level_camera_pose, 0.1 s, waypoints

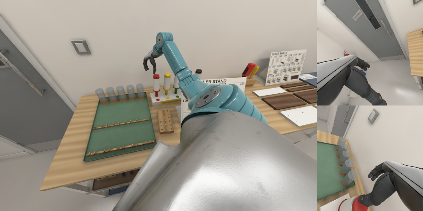R -57 347 672, 0 100 -1, -73 0 68, 58, tips 15 10 124, 21 83 125, 4 83 125. L -536 89 -141, 0 100 0, 85 0 -53, 96, tips 15 12 123, 21 -106 124, 4 -106 125. Base. Head -58 46. Camera 618, 0 72 70, 100 0 0
R486587418500600499427500568058t500500500i500500500m500500500 L366522215500600500585500447096t500500500i500500500m500500500 B500500500 E500500

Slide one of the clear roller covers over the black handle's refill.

R466594423500600499450500586067t500495500i500506500m500506500 E502500
